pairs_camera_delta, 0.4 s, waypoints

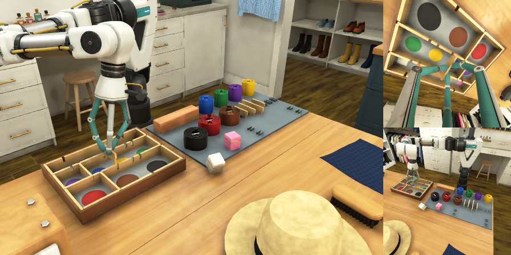R -222 57 861, -14 91 38, -72 17 -67, 9, tips 0 -3 198, 12 9 200, -12 9 200. Base. Camera 543, -1 -87 -49

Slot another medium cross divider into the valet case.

position x=+1 y=+8 z=+5 rotation rx=+2.5 ry=-1.5 rz=+2.0 grip=+5 thumb thumb_x=+0 thumb_y=+20 thumb_z=-8 index index_x=-5 index_y=-17 index_z=-5 middle middle_x=+4 middle_y=-17 middle_z=-4 | base forward=+0 left=-1 turn_left=+0.0
